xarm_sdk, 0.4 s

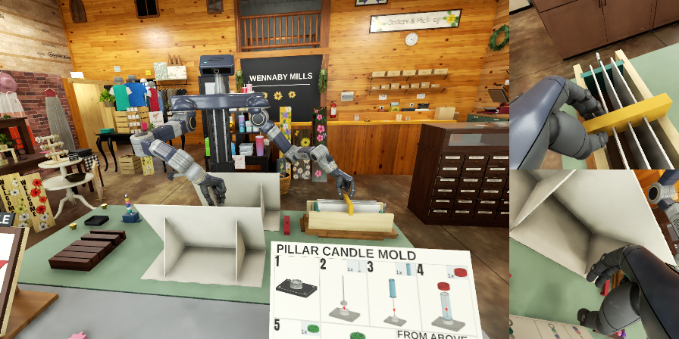R 532 -129 1034, 23 26 -94, -76 65 0, 38, tips 15 20 125, 24 73 126, 6 73 125, -10 40 66, -21 39 59. L 579 454 982, 36 -16 -92, -38 -93 1, 15, tips 15 -31 125, 25 -60 126, 6 -61 125, -10 -43 56, -22 -42 51. Base. Camera 1410 -235 1446, -91 28 -30, 30 95 -3
right.set_servo_cartesian([531.9, -129.5, 1034.3, -179.7, 20.2, -130.2])
right.set_gripper_position(340)
right.move_thumb(14.9, 19.9, 124.7)
right.move_index(23.6, 73.2, 125.6)
right.move_middle(6.2, 73.4, 125.5)
right.move_ring(-9.7, 39.9, 66.1)
right.move_little(-21.4, 39.5, 59.0)
left.set_servo_cartesian([578.7, 453.9, 982.3, 179.3, -23.2, -22.0])
left.set_gripper_position(130)
left.move_thumb(15.1, -30.6, 124.6)
left.move_index(24.9, -59.7, 125.5)
left.move_middle(6.1, -60.8, 125.3)
left.move_ring(-9.9, -43.1, 56.0)
left.move_little(-21.8, -41.9, 51.0)
base.move(0.0, 0.0, 0.0)

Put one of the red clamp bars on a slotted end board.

right.set_servo_cartesian([532.0, -129.3, 1034.3, -179.7, 20.3, -130.2])
right.set_gripper_position(338)
right.move_thumb(15.0, 19.9, 124.7)
right.move_index(23.5, 72.8, 125.6)
right.move_ring(-9.8, 39.9, 65.9)
right.move_little(-21.1, 39.5, 58.8)
left.set_servo_cartesian([578.7, 453.8, 981.9, 179.3, -23.2, -22.0])
left.set_gripper_position(215)
left.move_thumb(15.1, -27.1, 124.6)
left.move_index(24.8, -66.2, 125.5)
left.move_middle(6.1, -66.3, 125.2)
left.move_ring(-9.9, -42.4, 60.2)
left.move_little(-21.9, -41.3, 54.5)
